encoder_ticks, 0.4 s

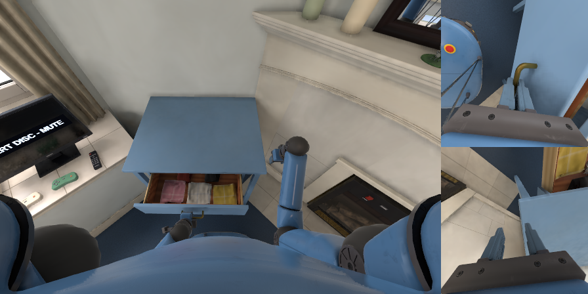R joints 10 3 116 3 -104 -9, 487 -276 288, 27 0 -96, 0 100 0, 44. L joints -32 -35 105 -18 -49 -48, 267 157 76, 44 0 -90, 90 0 44, 10. Torso joints 679. Base. Head 0 56. Camera 98 0 988, 56 0 -83, 0 -100 0
2159,2086,3369,2079,866,1948,44,1679,1647,3245,1845,1492,1497,10,679,0,0,2048,2048,2688

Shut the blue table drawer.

2159,2088,3366,2078,867,1948,44,1773,1711,3212,1871,1511,1395,0,679,0,0,2048,2048,2688
